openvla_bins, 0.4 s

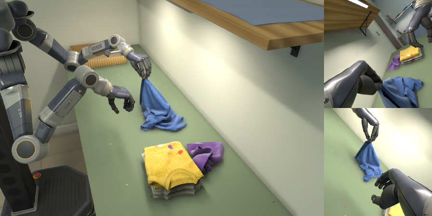R -170 3 1083, 5 80 60, 79 -40 46, 25, tips 15 27 124, 21 66 125, 4 67 125, -13 67 121, -28 69 109. L -87 -153 1264, 38 91 19, -63 11 77, 0, tips 14 -39 125, 19 -47 124, 4 -48 126, -13 -47 122, -28 -49 109. Base. Camera 1563, 1 -83 -56

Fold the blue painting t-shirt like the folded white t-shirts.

124 122 126 134 115 111 159 128 115 128 128 140 128 128 141 128 128 140 128 129 139 128 107 98 123 125 125 123 0 128 127 128 128 128 128 128 128 128 128 128 128 128 128 128 128 128 128
